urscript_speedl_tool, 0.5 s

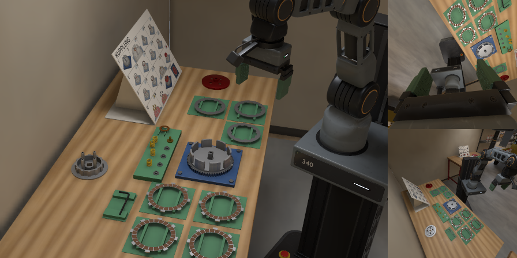R 175 597 1063, 0 100 0, -80 0 60, 94. Base. Camera 1088, 2 56 83, 100 -4 0

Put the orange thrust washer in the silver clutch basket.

speedl(in_tool([0.000, 0.001, -0.001, 0.00, 0.00, 0.00]), a=5)
rq_move(0)
set_base([0.272, -0.012, -0.182])
